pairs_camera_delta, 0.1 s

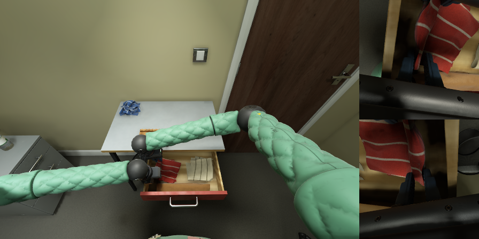R -122 233 853, 28 57 77, -96 20 21, 18. L -121 306 796, 27 45 85, 96 -20 -20, 18. Base. Head 0 46. Camera 1516, 0 -69 -72

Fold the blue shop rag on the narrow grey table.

R: position x=+0 y=-2 z=+0 rotation rx=+0.0 ry=-0.5 rz=+0.6 grip=+5 | L: position x=-1 y=-1 z=-1 rotation rx=+0.0 ry=-0.6 rz=+0.5 | base forward=+0 left=+0 turn_left=+0.0
